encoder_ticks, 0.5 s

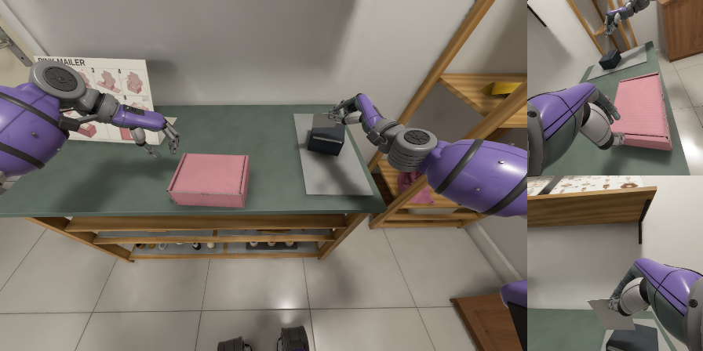R joints 57 71 -46 109 150 21 -44, 607 -280 960, 66 49 -57, 74 -33 59, 0, tips 15 42 124, 16 53 125, 6 45 63, -10 43 56. L joints 90 44 -50 75 96 -79 -48, 576 205 911, -6 -4 -100, -33 94 -2, 24, tips 15 -28 124, 21 -66 125, 4 -66 125, -12 -67 122. Torso joints 394. Base. Head -9 52. Camera 173 -12 1266, 61 -9 -78, -15 -99 0
2697,2853,1530,3284,3757,2287,1553,0,15,42,124,16,53,125,6,45,63,-10,43,56,3075,2548,1478,2898,3141,1148,1498,24,15,-28,124,21,-66,125,4,-66,125,-12,-67,122,394,0,0,2048,1951,2636

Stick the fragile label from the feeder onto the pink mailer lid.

2803,2715,1384,3416,3853,2481,1360,0,18,51,120,18,43,121,6,45,63,-10,43,56,3075,2549,1478,2897,3142,1148,1497,24,15,-27,124,21,-67,125,4,-67,125,-13,-67,122,394,0,0,2048,1951,2636
